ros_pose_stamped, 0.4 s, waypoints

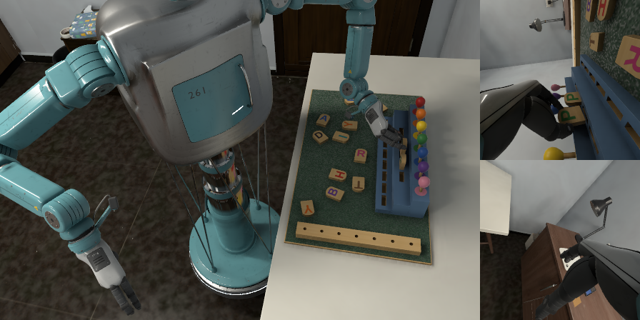R 367 -406 237, 0 0 -100, 100 0 0, 96, tips 15 -12 123, 21 106 124, 4 106 125. L 365 460 110, 71 48 -52, -67 68 -30, 20, tips 16 -23 124, 15 -70 125, 6 -45 65. Camera 861 -284 1086, -58 25 -77, 52 84 -12
right_pose: {position: {x: 0.3666, y: -0.4059, z: 0.2368}, orientation: {x: -0.707, y: -0.707, z: 0.000, w: 0.000}}
right_gripper: {position: 0.0960}
right_thumb: {thumb_x: 0.0150, thumb_y: -0.0120, thumb_z: 0.1231}
right_index: {index_x: 0.0212, index_y: 0.1056, index_z: 0.1243}
right_middle: {middle_x: 0.0040, middle_y: 0.1063, middle_z: 0.1253}
left_pose: {position: {x: 0.3652, y: 0.4602, z: 0.1104}, orientation: {x: -0.398, y: 0.775, z: 0.057, w: 0.487}}
left_gripper: {position: 0.0196}
left_thumb: {thumb_x: 0.0157, thumb_y: -0.0229, thumb_z: 0.1242}
left_index: {index_x: 0.0148, index_y: -0.0702, index_z: 0.1253}
left_middle: {middle_x: 0.0065, middle_y: -0.0448, middle_z: 0.0647}

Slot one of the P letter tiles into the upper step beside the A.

left_pose: {position: {x: 0.3638, y: 0.4604, z: 0.1046}, orientation: {x: -0.394, y: 0.778, z: 0.066, w: 0.485}}
left_gripper: {position: 0.0045}
left_thumb: {thumb_x: 0.0159, thumb_y: -0.0286, thumb_z: 0.1232}
left_index: {index_x: 0.0155, index_y: -0.0648, index_z: 0.1244}
left_middle: {middle_x: 0.0065, middle_y: -0.0448, middle_z: 0.0643}
